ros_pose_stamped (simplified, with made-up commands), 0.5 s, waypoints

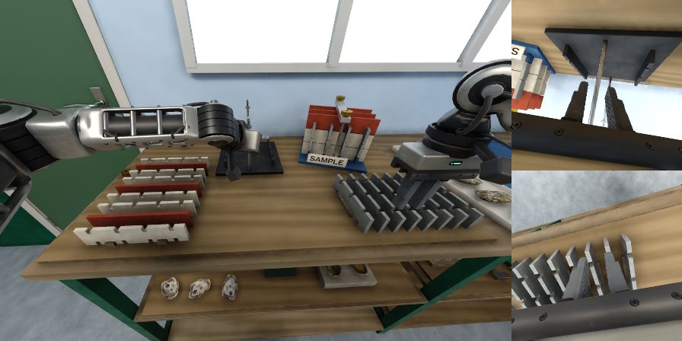R 416 -246 962, -1 0 -100, -19 98 0, 24. L 565 115 974, 78 -8 -62, 10 100 0, 26. Base. Head 10 36. Camera 127 15 1211, 80 14 -58, 17 -99 0
right_pose: {position: {x: 0.4156, y: -0.2464, z: 0.9621}, orientation: {x: 0.095, y: -0.995, z: 0.001, w: 0.006}}
right_gripper: {position: 0.0241}
left_pose: {position: {x: 0.5648, y: 0.1148, z: 0.9735}, orientation: {x: 0.044, y: 0.898, z: -0.021, w: 0.438}}
left_gripper: {position: 0.0263}
base: {forward: 0.0000, left: 0.0000, turn_left: 0.000}
head: {pan: 0.167, tilt: 0.620}

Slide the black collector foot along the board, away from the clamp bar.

right_pose: {position: {x: 0.4625, y: -0.2121, z: 0.9601}, orientation: {x: 0.112, y: -0.994, z: -0.002, w: 0.003}}
left_pose: {position: {x: 0.5643, y: 0.1138, z: 0.9741}, orientation: {x: 0.044, y: 0.898, z: -0.022, w: 0.438}}
head: {pan: 0.166, tilt: 0.620}
